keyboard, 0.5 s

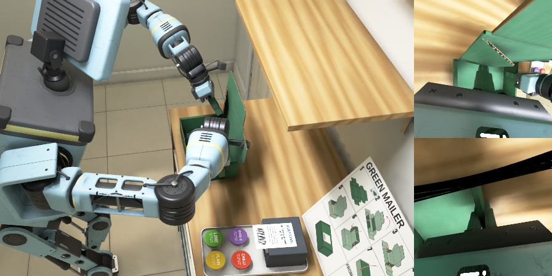R 60 1149 913, 10 99 2, 19 0 -98, 9. L 52 1050 1097, 48 83 -29, -1 -33 -94, 0. Base. Camera 1188, 1 73 68, 100 -1 0

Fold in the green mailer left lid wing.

R> x9 L> d17 r2 s1 j1
